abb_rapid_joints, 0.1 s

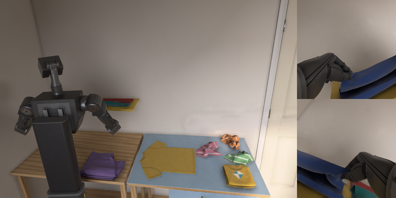R joints 26 17 -41 117 -23 -58 62, 581 -35 1230, 71 26 -66, 70 -12 70, 0, tips 9 35 105, 15 41 105, 3 40 106, -11 38 102, -24 40 92. L joints 24 35 -10 93 95 -35 -26, 621 205 1229, 44 -70 -56, -70 12 -70, 0, tips 13 -34 106, 20 -41 105, 6 -40 106, -8 -36 47, -18 -35 43. Torso joints 940. Base. Camera -1212 -596 1906, 93 2 -36, 1 -100 -5
T_ROB_R: MoveAbsJ [26.2,17.1,-40.6,116.6,-22.9,-58.2,62.0], vmax, fine, tool0;
T_ROB_R: g_MoveTo 0.0;
T_ROB_R: Set_thumb [9.3,34.6,104.6];
T_ROB_R: Set_index [14.5,41.4,105.0];
T_ROB_R: Set_middle [3.0,40.4,106.1];
T_ROB_R: Set_ring [-10.8,38.0,102.3];
T_ROB_R: Set_little [-23.7,40.3,92.0];
T_ROB_L: MoveAbsJ [23.8,34.9,-10.3,92.8,94.8,-35.0,-25.6], vmax, fine, tool0;
T_ROB_L: g_MoveTo 0.0;
T_ROB_L: Set_thumb [12.7,-34.1,105.5];
T_ROB_L: Set_index [19.8,-40.6,105.1];
T_ROB_L: Set_middle [6.4,-39.6,105.8];
T_ROB_L: Set_ring [-8.3,-36.4,46.8];
T_ROB_L: Set_little [-18.2,-34.8,42.5];
Set_torso [939.6];
Set_base [0.0,0.0,0.0];

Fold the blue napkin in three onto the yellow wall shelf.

T_ROB_R: MoveAbsJ [24.4,17.1,-40.9,117.2,-23.7,-58.3,62.5], vmax, fine, tool0;
T_ROB_R: Set_thumb [14.2,51.7,97.4];
T_ROB_R: Set_index [16.6,30.5,100.4];
T_ROB_R: Set_middle [3.8,34.7,102.5];
T_ROB_R: Set_little [-23.6,40.2,92.0];
T_ROB_L: MoveAbsJ [21.7,35.8,-10.2,94.1,94.2,-34.7,-24.4], vmax, fine, tool0;
T_ROB_L: Set_thumb [13.9,-52.7,97.7];
T_ROB_L: Set_index [17.6,-34.0,102.4];
T_ROB_L: Set_middle [4.7,-31.6,101.5];
T_ROB_L: Set_ring [-8.5,-36.2,46.5];
T_ROB_L: Set_little [-17.6,-34.0,43.2];
Set_base [-0.1,0.0,0.0];
